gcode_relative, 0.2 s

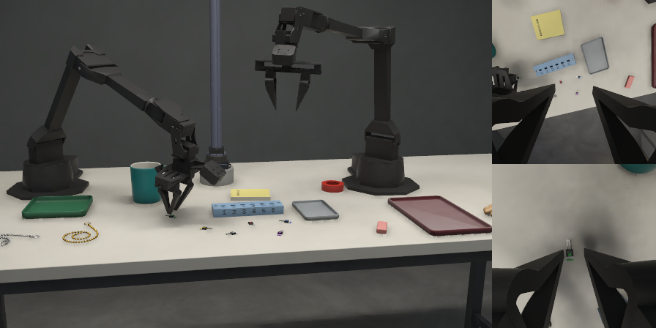R 312 -103 802, -14 -14 -98, -90 44 6, 25. L 302 165 1047, -1 -4 -100, 26 97 -4, 46. Camera 1613 4 1227, -97 5 -24, 5 100 0

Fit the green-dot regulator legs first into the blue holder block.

T1 G91 G1 X6.3 Y-16.1 Z22.4 A0.4 B0.2 C0.5 S24.9
T2 G91 G1 X3.6 Y-38.9 Z-29.8 A-5.5 B0.8 C-16.8 S27.3
